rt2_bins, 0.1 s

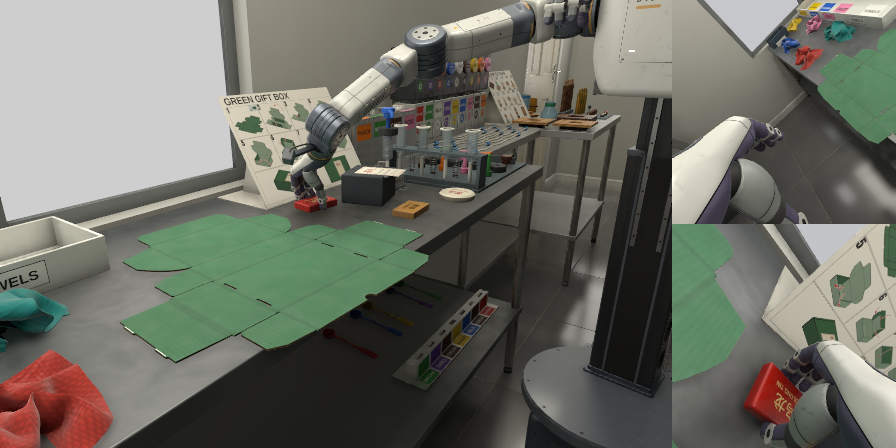R 577 -561 29, -28 1 -96, -3 -100 0, 54, tips 16 12 125, 20 81 126, 4 81 126, -13 80 121, -28 78 109. L 500 -52 400, 0 0 -100, -100 0 0, 96, tips 15 12 123, 21 -106 124, 4 -106 125, -13 -107 122, -28 -104 102. Base. Camera 1297 255 348, -66 -68 -33, -71 70 -2

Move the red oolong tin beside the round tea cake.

0 125 144 132 128 128 132 152 128 128 128 128 128 128 128 128 128 128 128 128 128 128 128 128 128 128 128 128 128 0 128 128 128 128 128 128 128 128 128 128 128 128 128 128 128 128 128 128
